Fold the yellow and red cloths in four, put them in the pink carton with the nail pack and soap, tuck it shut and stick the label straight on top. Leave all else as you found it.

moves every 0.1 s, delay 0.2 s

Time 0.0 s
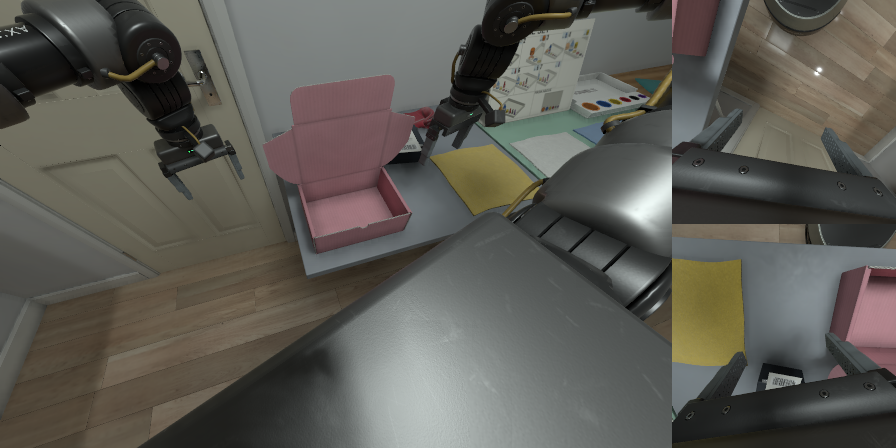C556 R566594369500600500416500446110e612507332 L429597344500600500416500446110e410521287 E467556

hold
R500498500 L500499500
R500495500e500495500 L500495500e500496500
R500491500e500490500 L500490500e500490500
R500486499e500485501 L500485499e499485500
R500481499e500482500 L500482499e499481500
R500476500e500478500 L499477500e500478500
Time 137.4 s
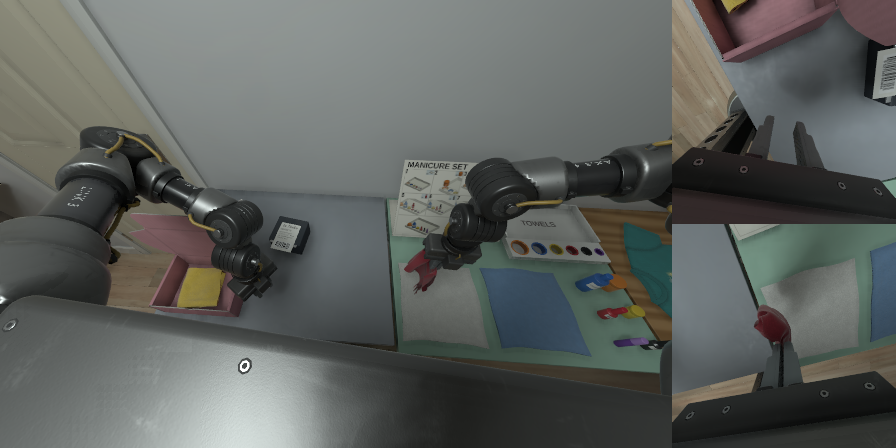C556 R566642312501600503599500487003e619548308 L448662302500600500562500579028e398570331 E508556

R501499499 B494500438
B493500433
B493501429
R500500499 B492501425
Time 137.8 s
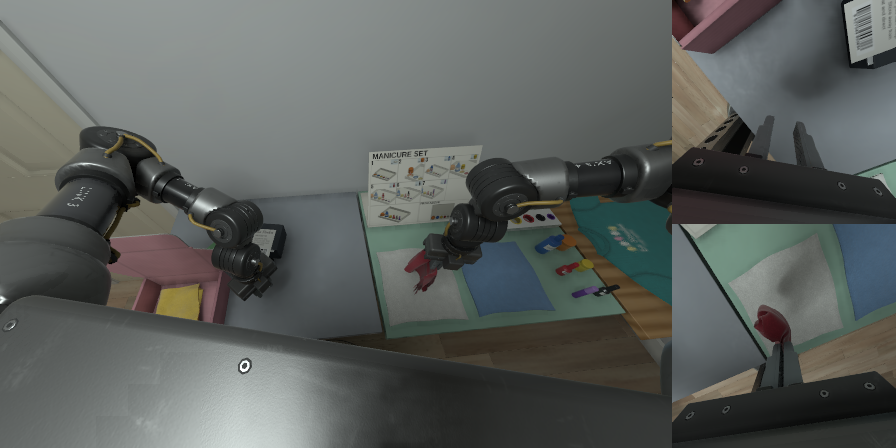C556 R567642312501600503599500487003e619548309 L448662302500600500562500578028e398570330 E508556

R500500499 B492501421
R500500499500501500500 B491501418
B491501417
L501500500 B491501415
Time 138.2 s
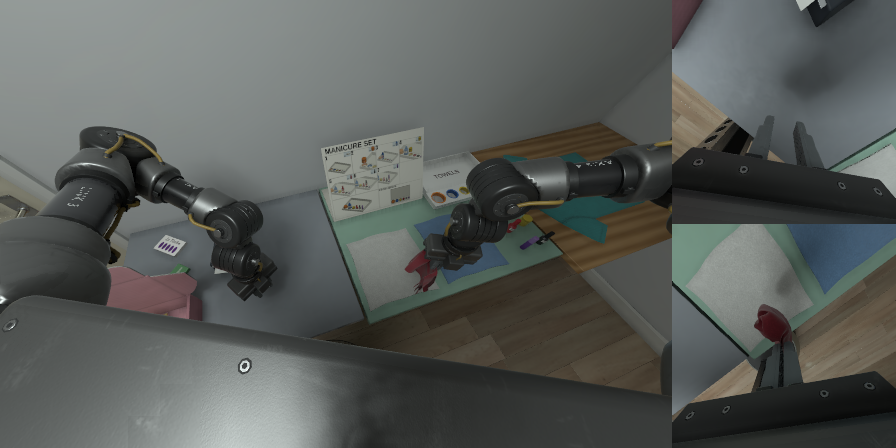C556 R567642312501600503599500487003e621548305 L448662302500600500562500579028e400570332 E508556

B491501413
B491501412
B491501413
B491501413
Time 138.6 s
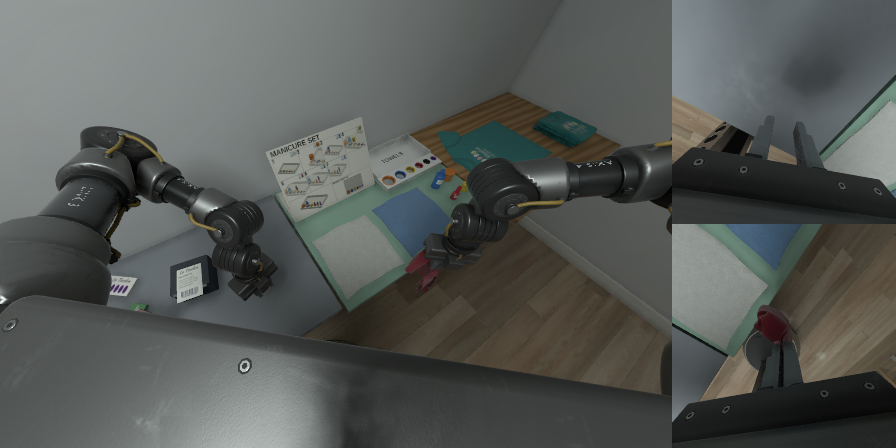C556 R567642312501600503599500486003e621548305 L448662302500600500562500579028e400570332 E508556

B491501416
B491501415
B492501417
B492501422
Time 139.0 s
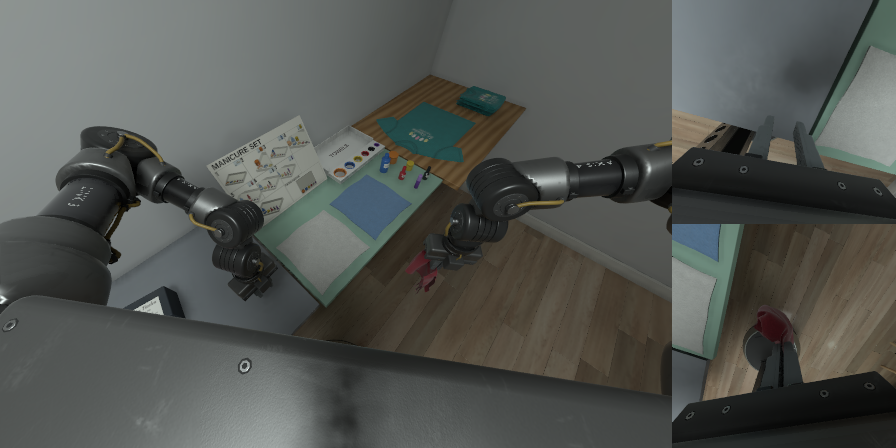C556 R567642312500600503599500486003e618548310 L448662302500600500562500579028e397570330 E508556

B492501425
B493501429
B493501432
B494501438
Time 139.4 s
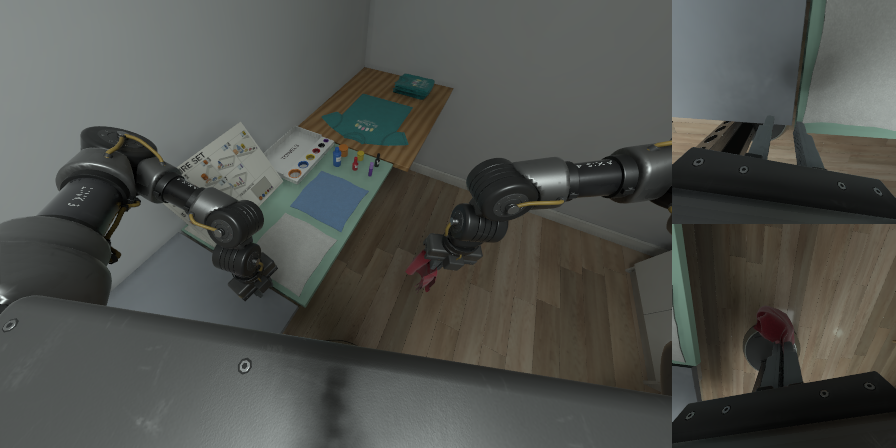C556 R567642312500600503599500486003e621548305 L448662302500600500562500579028e400570332 E508556

L499500499 B494501443
B495501449
B495501454
B496501460
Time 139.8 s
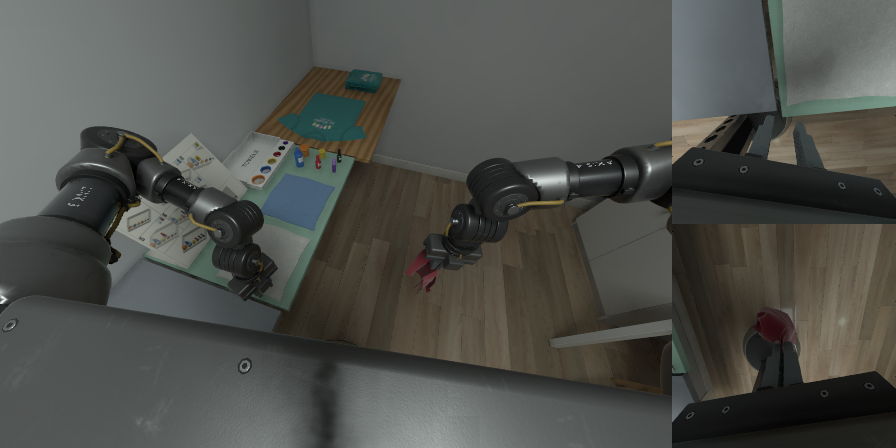C556 R567642312500600503599500486002e619548308 L448662302500600500562500579028e398570331 E508556

R499500500 B497501467
B498501474
R499500501 B498501480
R499500501500499500500 L499500500 B499501487
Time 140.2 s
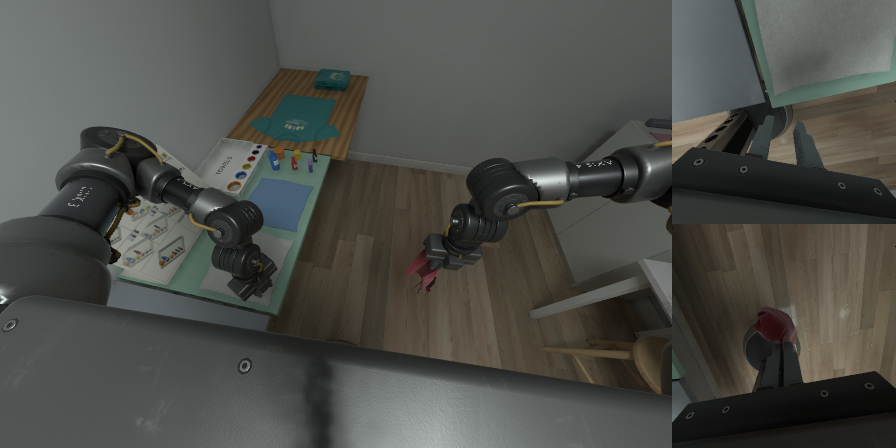C556 R567642312500600503599500486002e620548307 L448662302500600500562500579028e399570332 E508556

hold
B497501501
B490501508
R499499499 B481500516
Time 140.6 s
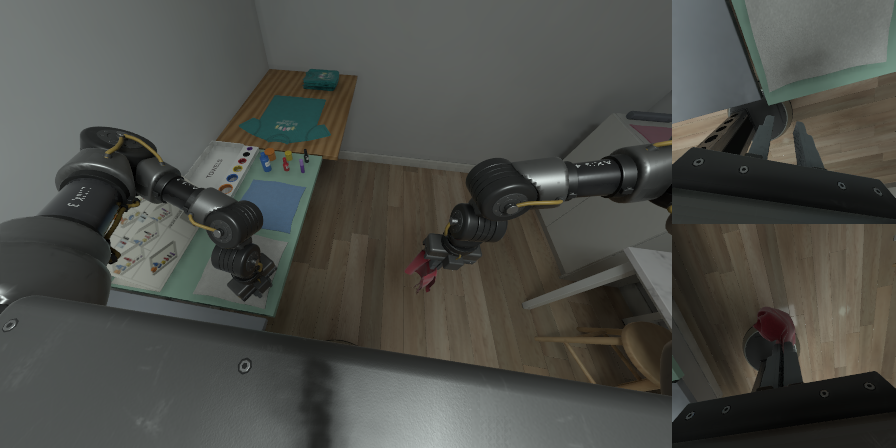C556 R566642312500600503599500487002e621548306 L448662302500600500562500579028e400570332 E508556

B473500525
L498498496 B465499532
L498499497 B458499538
R499499499 B452498543
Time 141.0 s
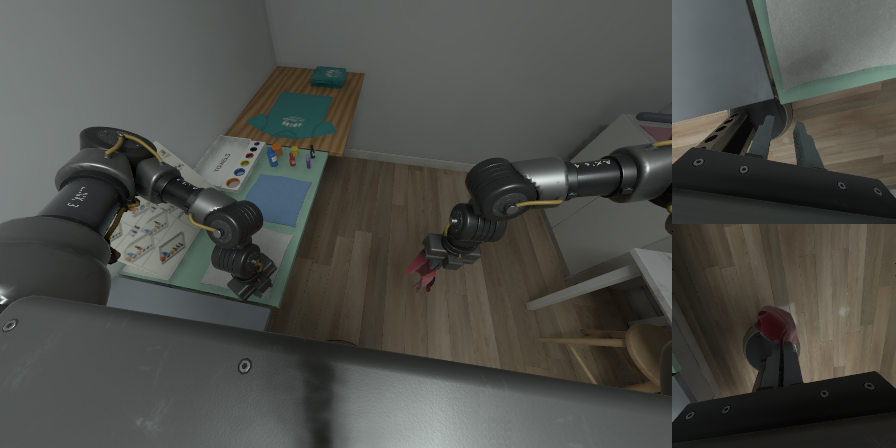C556 R566642312500600503599500487002e621548306 L448662302500600499562501579028e401570334 E508556

B446497547
B440497552
R499499498 B435496553
B431496556
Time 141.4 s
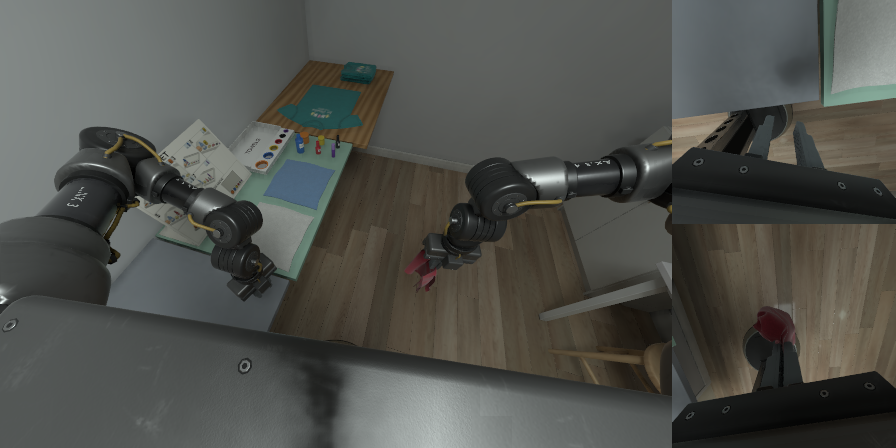C556 R566642312500600503599500487003e623548306 L448662302500600499562501579028e402570336 E508556

L499499497 B430495556
B428495556
B425495557
B426495555
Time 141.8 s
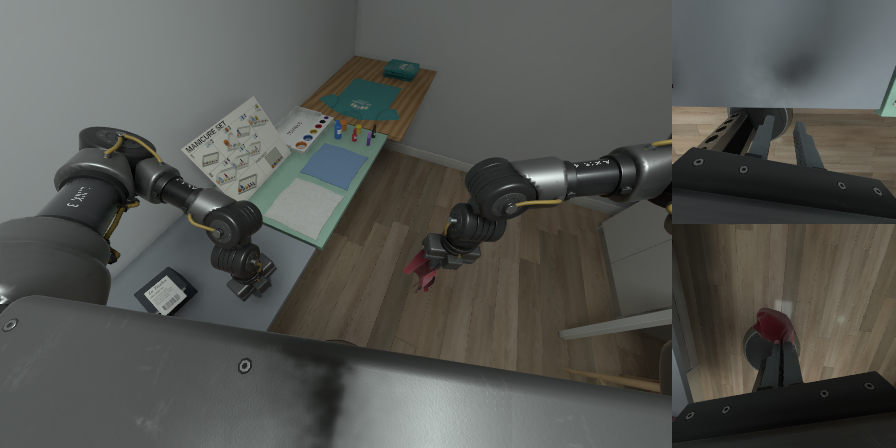C556 R566642312501600503599500487003e623548307 L448662302500600500562500579028e403570338 E508556

B427495554
B429495551
B432496548
R502501502 B435496547
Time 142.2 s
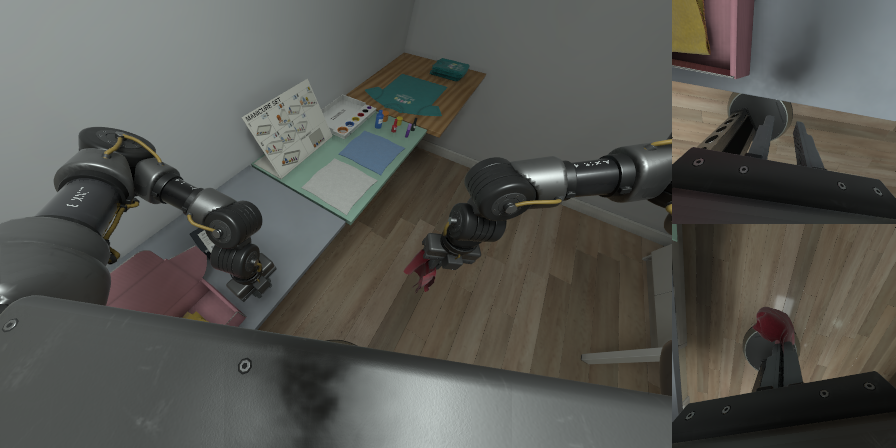C556 R566642312501600503599500487003e623548308 L448662302500600500562500579028e403570338 E508556

B441496543
B445497539
B451497533
L501500501 B457498529
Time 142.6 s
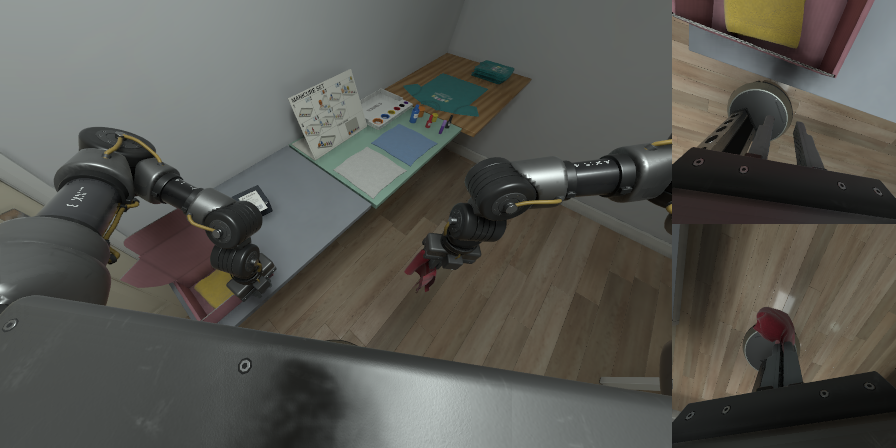C556 R566642312501600503599500487003e622548307 L448662302500600500562500579028e402570337 E508556

B465498525
R501501501 B473498518
R502501502 L502500503500500500500 B481499512
B489499504
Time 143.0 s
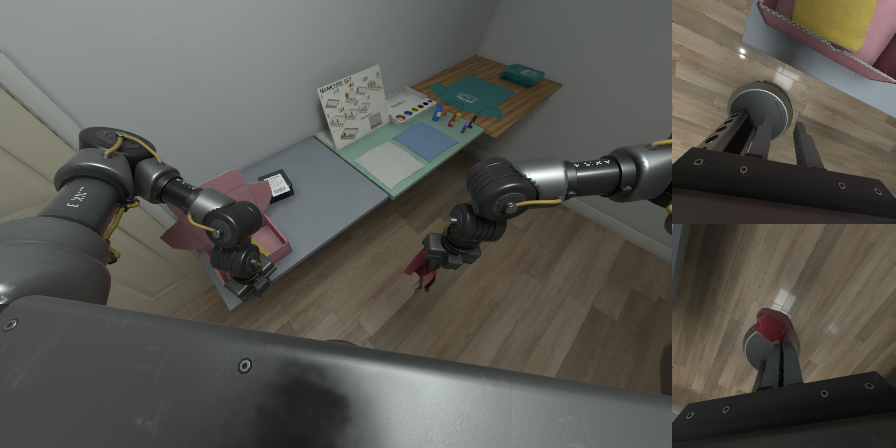C556 R566642313501600503599500487003e622548307 L448662302500600500562500579028e401570335 E508556

B497499503
R501501501 B505499509
B511499521
L499501501 B518500535
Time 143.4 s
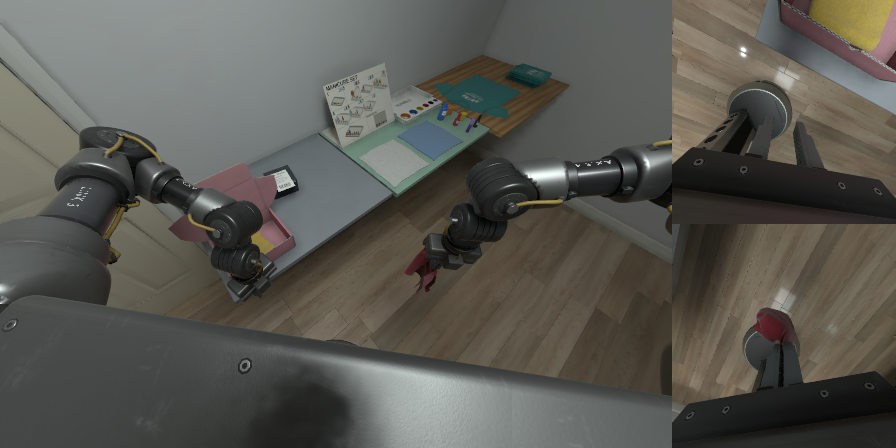C556 R566642312500600503599500487003e621548306 L448662302500600500562500579028e400570333 E508556

B524500547
R497500502 L497501501 B530501556
B534501566
B539502575
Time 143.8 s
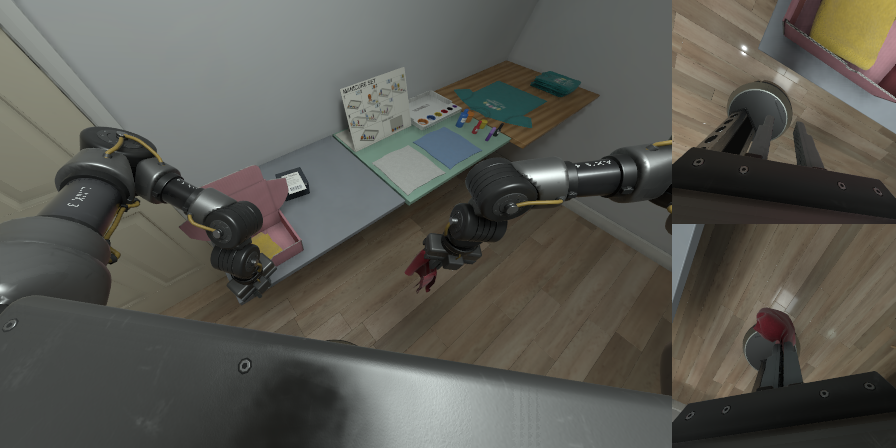C556 R566642312500600503599500487003e622548303 L448662302500600500562500579028e401570333 E508556

B543503580
R499500501 L499501500 B546504585
R498500502 B548504587
B549505588
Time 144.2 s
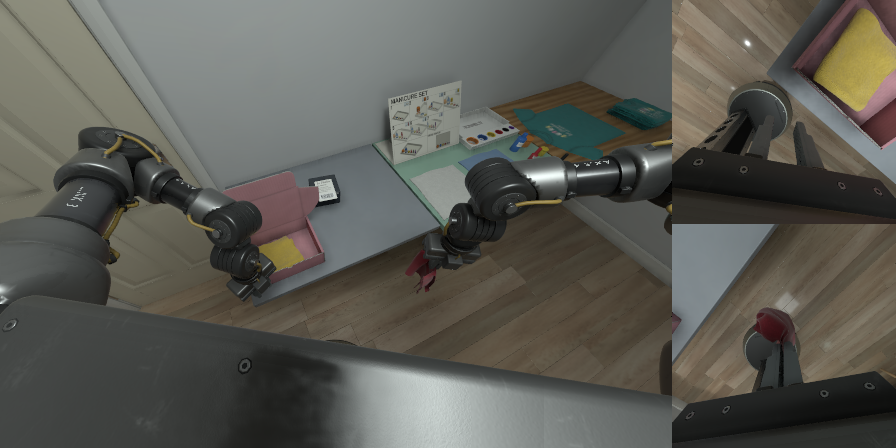C556 R566642312500600503599500487003e622548300 L447662302500600500562500579028e402570333 E508556

B550505589
B549505586
B547505581
B544505576
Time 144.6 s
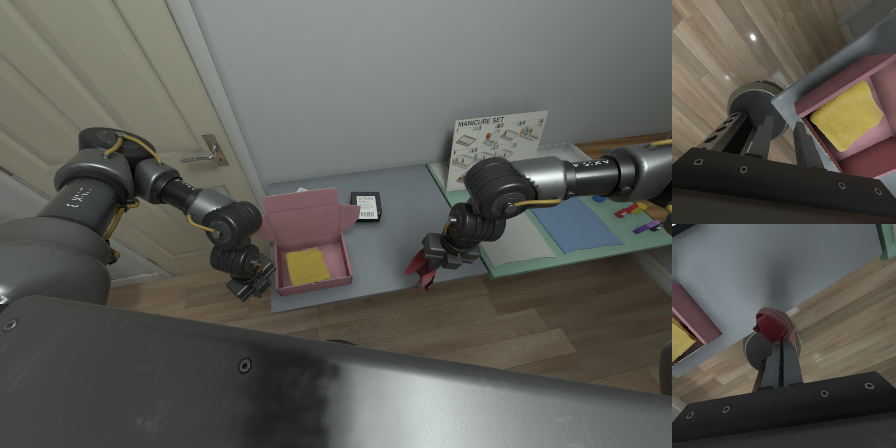C556 R566642312500600503599500487003e622548299 L447662302500600500562500579028e402570332 E508556

B541504569
B537504560
B532503552
R501499498 B526503542
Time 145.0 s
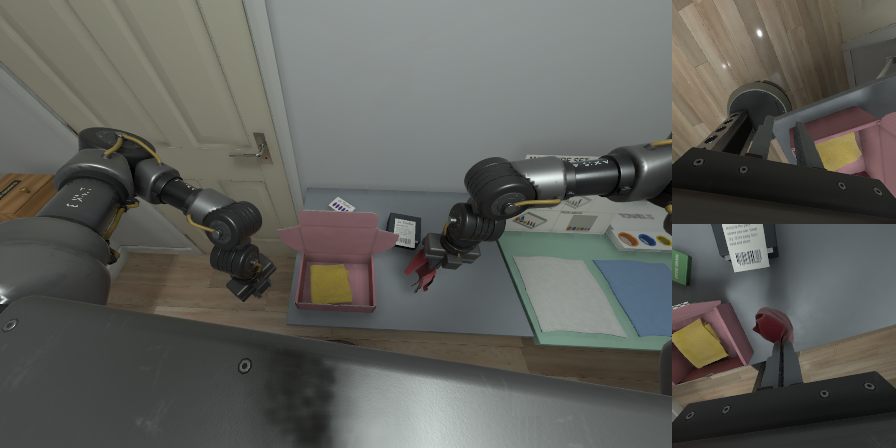C556 R566642312500600503599500487003e622548301 L448662302500600500562500579028e402570332 E508556

B520502530
L501499498 B514502520
R501499497 B507502510
L502499499
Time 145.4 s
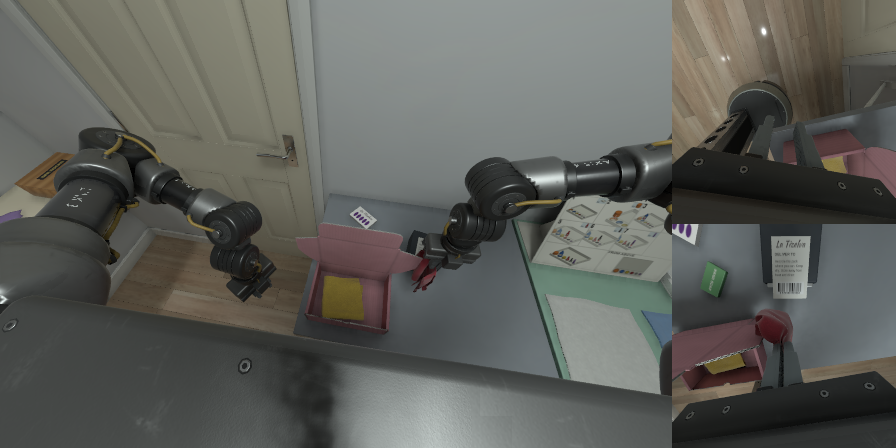C556 R566642312501600503599500487003e621548305 L448662301500600500562500579028e400570331 E508556

L501499499
hold
R500500500
hold
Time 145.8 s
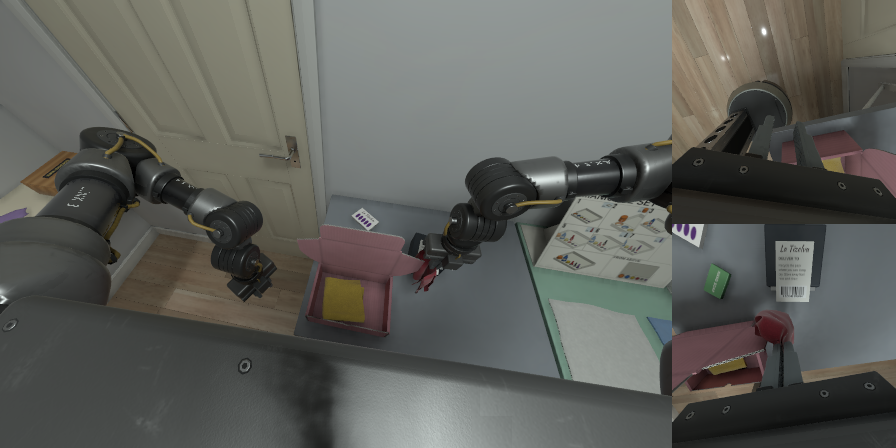C556 R566642312500600503599500487003e620548306 L448662302500600500562500579028e400570332 E508556

hold
hold
hold
B500500500
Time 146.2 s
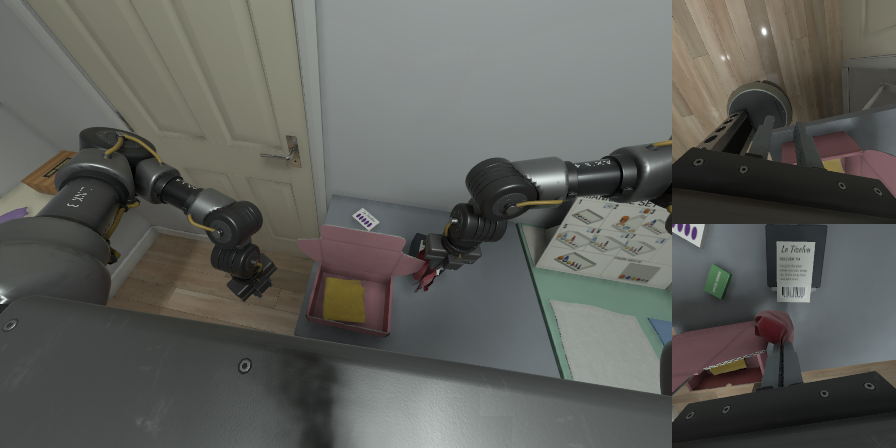C556 R566642312500600503599500487003e621548305 L448662302500600500562500579028e400570332 E508556

hold
hold
hold
hold
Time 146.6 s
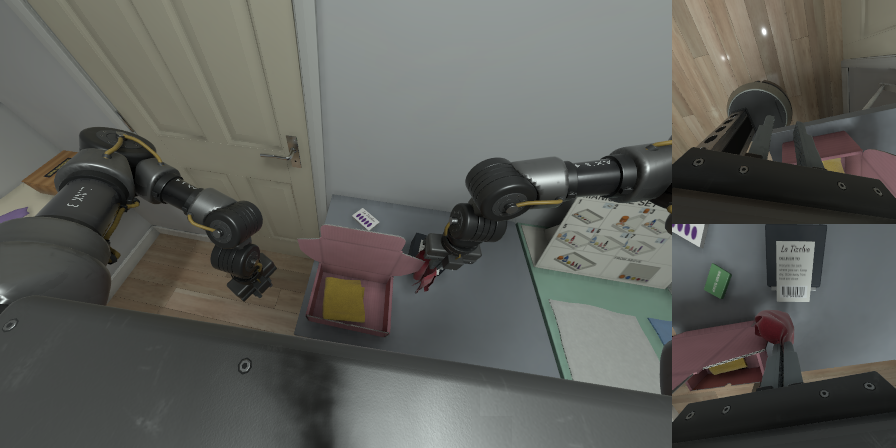C556 R566642312500600503599500487003e621548306 L448662302500600500562500579028e400570332 E508556

R513499494499503500500
R524499487497506500500
R522499476495505497500e509490492
R509500467494503493500e484487511
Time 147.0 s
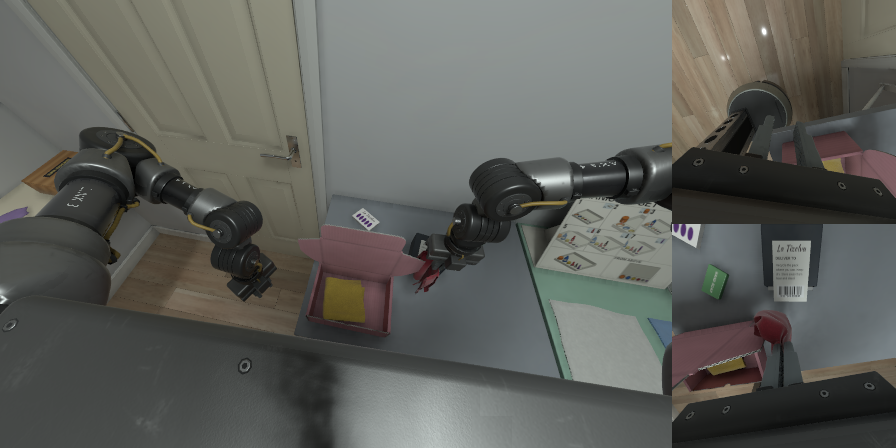C556 R570642311501600502599500484003e623548304 L448662302500600500562500579028e400570332 E508556

R490499463494501489500e456488531
R476499465494500488500e436489540
R465499476498500491500e428490539
R460499488502500495500
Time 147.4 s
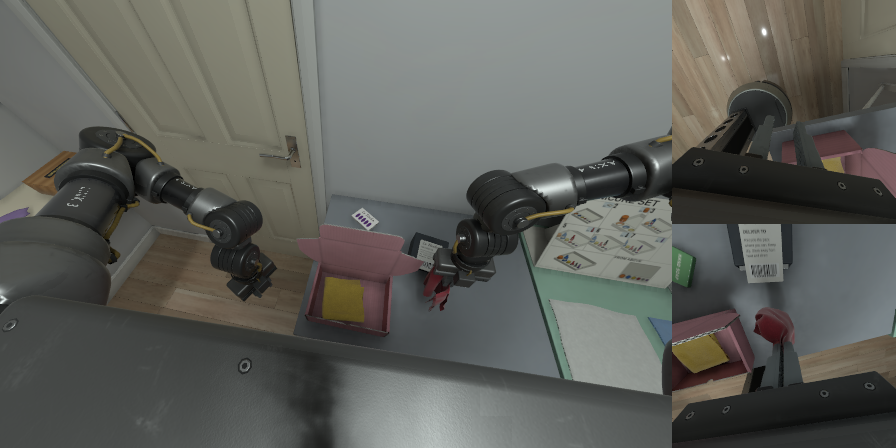C556 R570642298511599494597489481003e618545307 L447662302500600500562500579028e399570332 E508556

R455499495504500498500
R453499499505500499500e429490518
R451499502506500500500e428486512
R450499505506499500500e433489506
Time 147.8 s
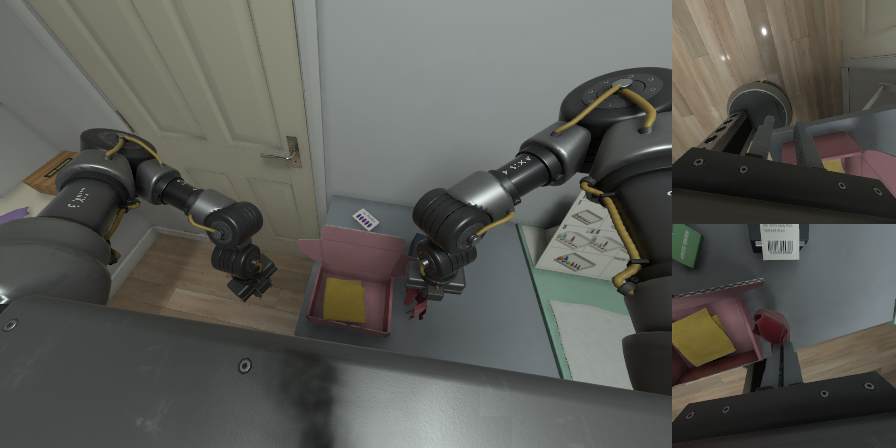C556 R555642293517598497596482480003e591543320 L448663302500600500562500578028e400571332 E508556

R451500506505499502500
R454501507506499504500
R458502507506500505500
R458502508506499505500
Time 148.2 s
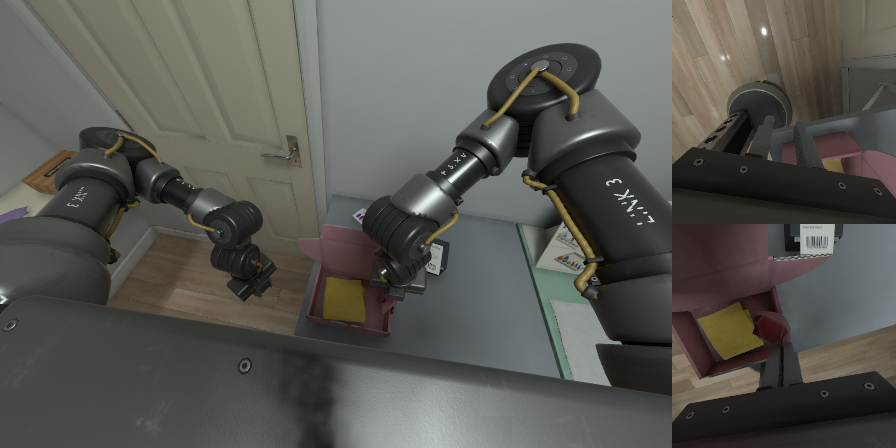C556 R535641295516599505597485479003e565539323 L448662302500600500562500579028e401570332 E508556

R456502509506499505500
R455503509506499505500
R457504508506499505500
R461507508506499505500
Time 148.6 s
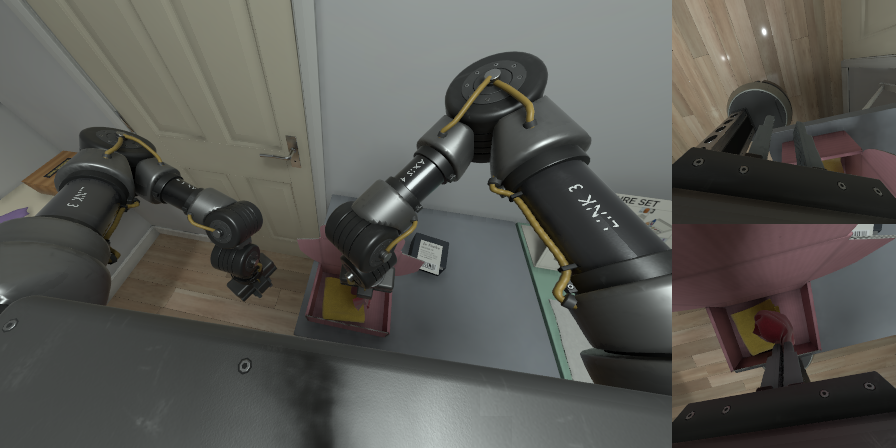C556 R517642299510599513598493480003e550540322 L448662302500600500562500579028e399570332 E508556

R468511506505499503500
R475516505503500502500
R482521504
R488525503
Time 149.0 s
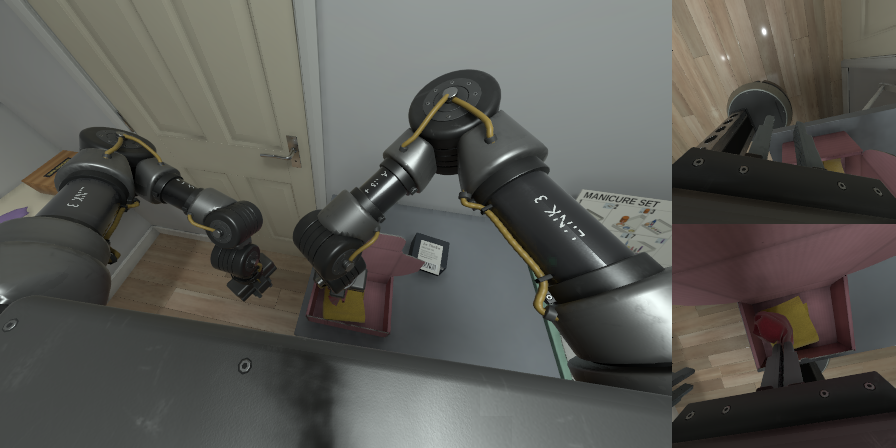C556 R503646301505598520598499480003e539544320 L448662302500600500562500579028e400570332 E508556

R495527501
R503526499
R512525497501500501500e512528502
R520523496e522533503
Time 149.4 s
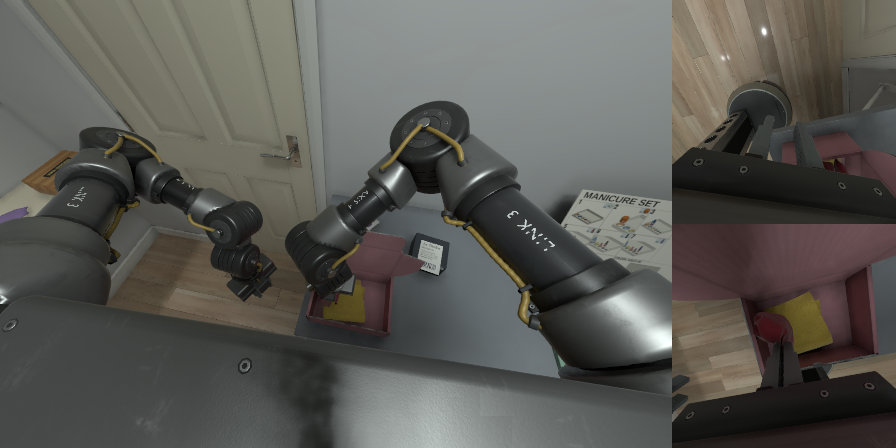C556 R499655302505598520598500480003e535553319 L448662302500600500562500579028e400570332 E508556

R527523495502499502500e527531503
R530523494e525526501
R529524493502499502500
R527525494
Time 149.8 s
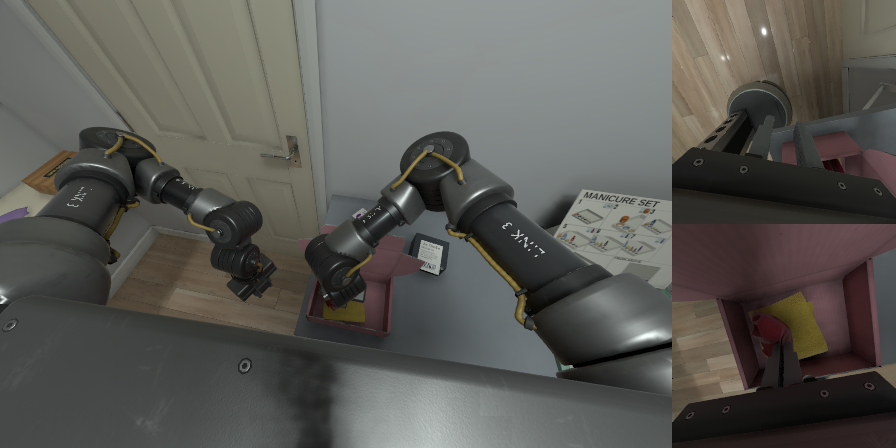C556 R505665301503598522598501480003e542565320 L448662302500600500562500578028e400570332 E508556

R525527495501500502500e536533497
R524527495e539536494
R523528495500500502500e540535491
R521527496501499502500e542535488
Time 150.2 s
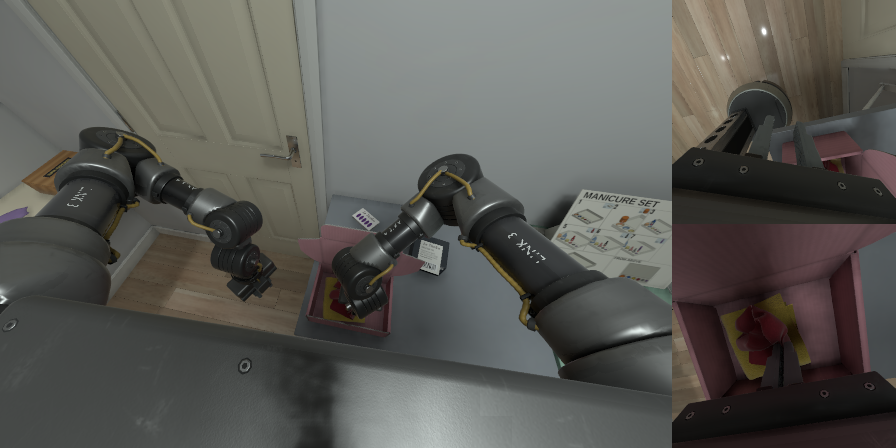C556 R518676299500597524598504481003e553575319 L448662302500600500562500579028e400570332 E508556

R519527496501499502500e548538483
R517524496e547536480
R512515498500500501500e532523484
R505506499e515509493
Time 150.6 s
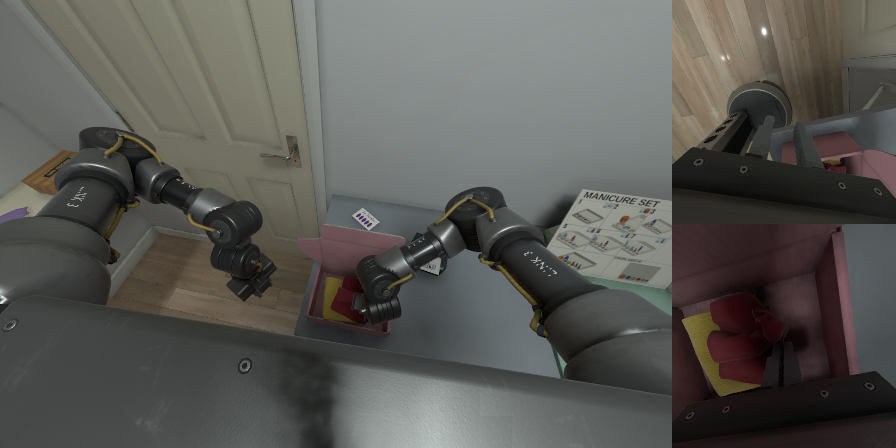C556 R526687297498597524598507482003e570590314 L448662302500600500562500579028e400570332 E508556

hold
hold
hold
hold
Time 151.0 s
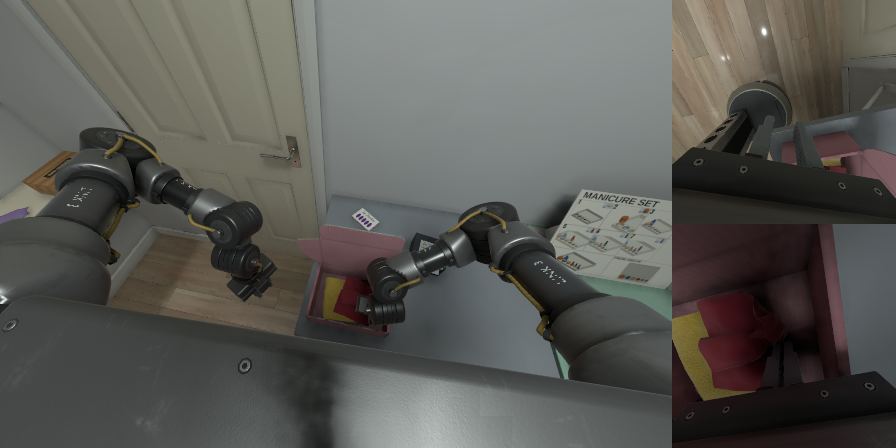C556 R528690296497597524598507482003e578596310 L448662302500600500562500579028e400570332 E508556

hold
R499500500
hold
hold
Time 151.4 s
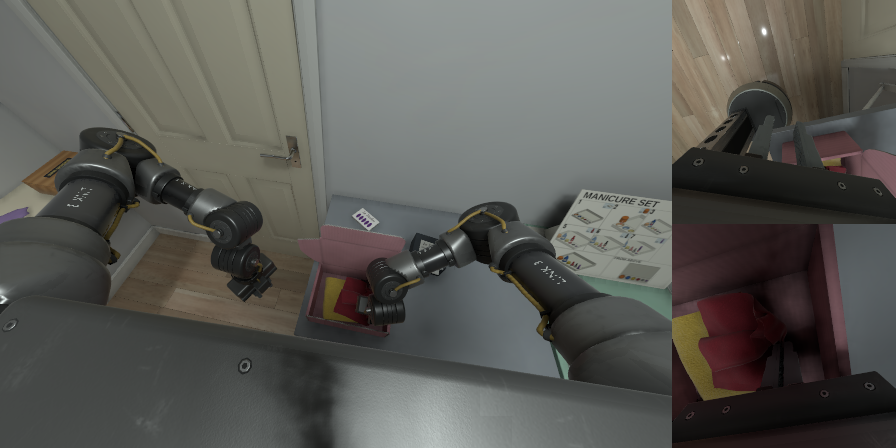C556 R528690296497597524598507482003e578596310 L448662302500600500562500579028e399570332 E508556

hold
hold
R502499499500500500521
R503498499
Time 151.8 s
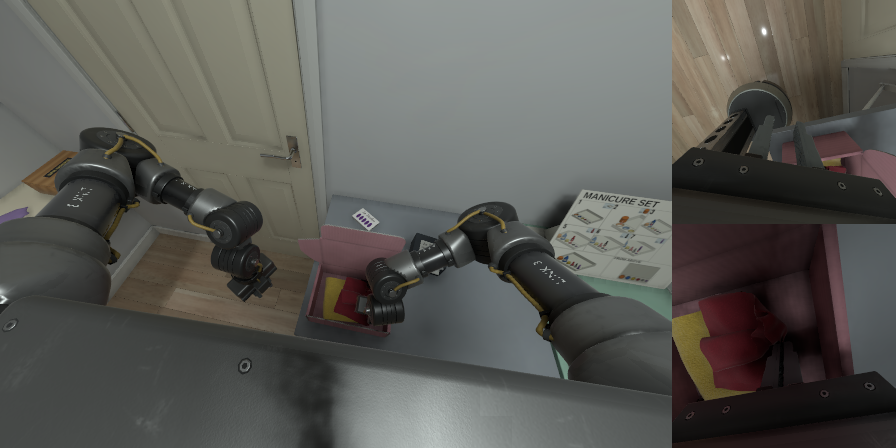C556 R527690296497597524598507482003e578596310 L448662302500600500562500579028e400570332 E508556

R503497499
R503495499
R503487500
R501478500
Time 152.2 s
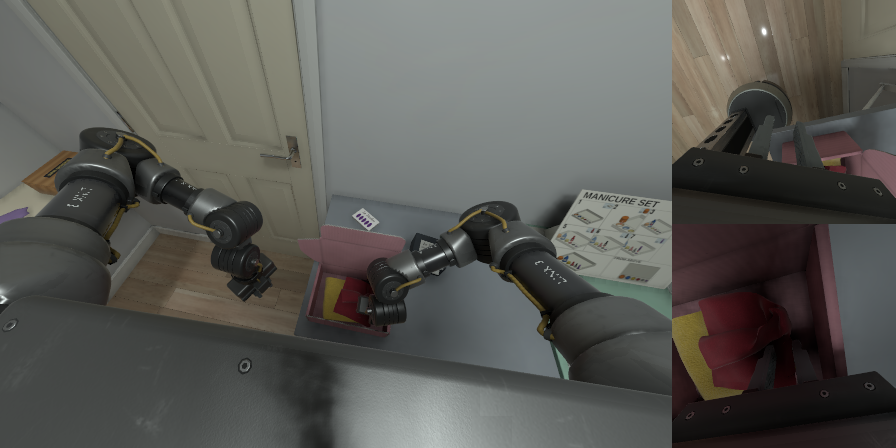C556 R528689296497597524598507482024e579596310 L448662302500600500562500579028e400570332 E508556

R496474500
R491475499500500499500e472477515
R485478499499501497500e454467518
R479479499499501496500e443463516
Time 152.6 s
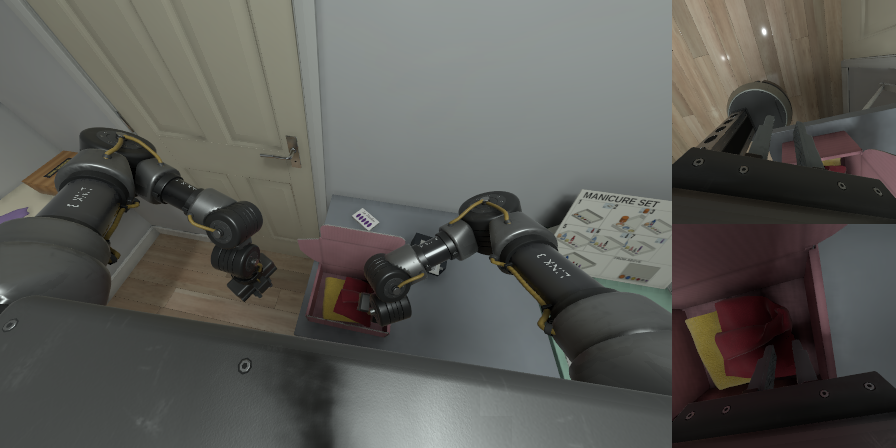C556 R528682296497597524598508482024e577591313 L448662302500600500562500579028e399570332 E508556

R476480500499501495500e446468510
R477481499499501495500e453472506
R486488499e471481503
R494495500
